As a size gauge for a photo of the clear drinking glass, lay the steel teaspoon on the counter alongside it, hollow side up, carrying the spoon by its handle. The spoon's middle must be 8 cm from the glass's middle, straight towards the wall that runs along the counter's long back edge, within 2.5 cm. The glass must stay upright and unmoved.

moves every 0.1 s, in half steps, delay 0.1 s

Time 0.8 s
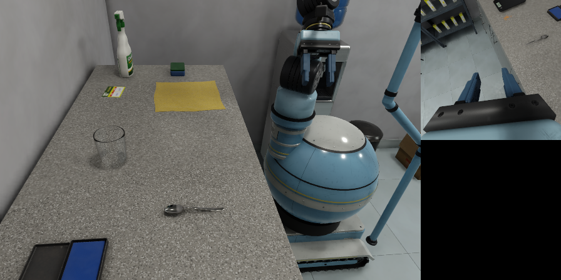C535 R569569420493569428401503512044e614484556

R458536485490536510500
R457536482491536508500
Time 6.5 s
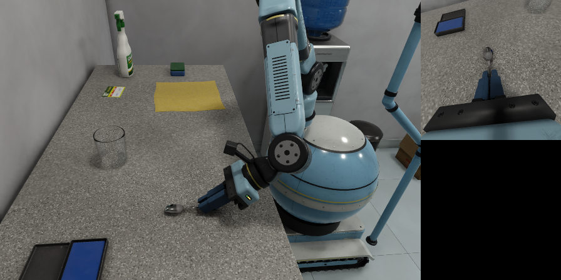C535 R501624368422562492490500600007e543515458

R501496498500500500497
hold
R502498501
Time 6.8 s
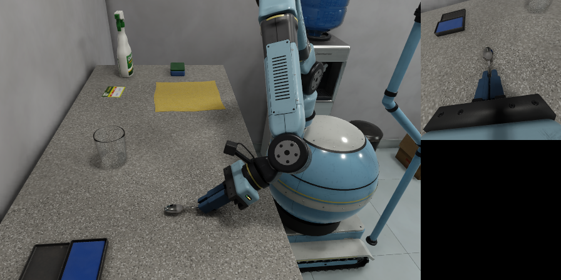C535 R501624368422562492490500600006e543515458

hold
hold
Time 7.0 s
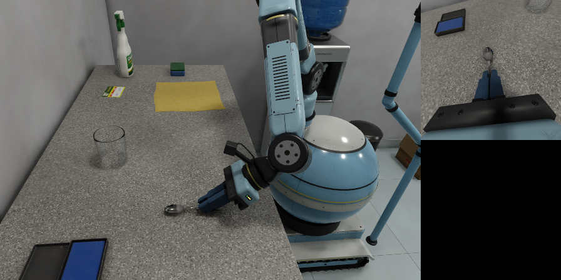C535 R501624368422562492490500600006e543515458

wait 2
R490486501500494500500
R480472503500490500500
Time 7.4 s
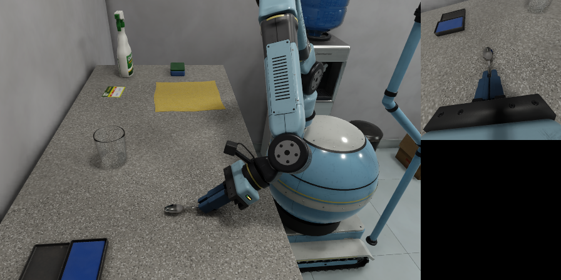C535 R501624368422562492490500600006e543515458

R463460504499484502500
R451456502501478503500
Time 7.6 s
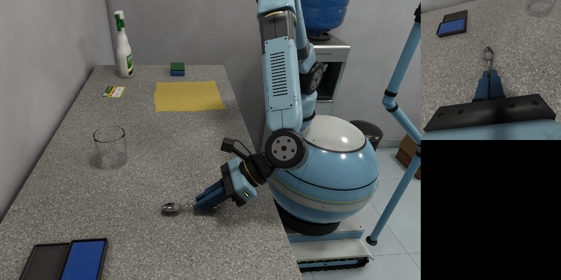C535 R499622369423563490487500599006e543514460

R432454503501470503500
R424454500499466502500
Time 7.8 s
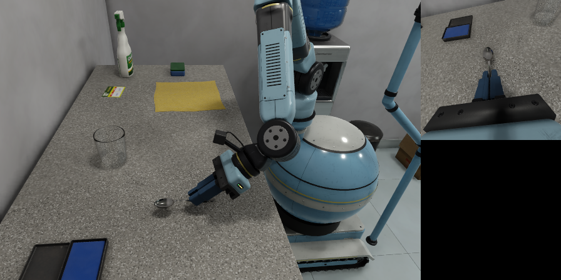C535 R494617369423562484479500598006e542511465

R418456502499464502500
R419460500499462502500
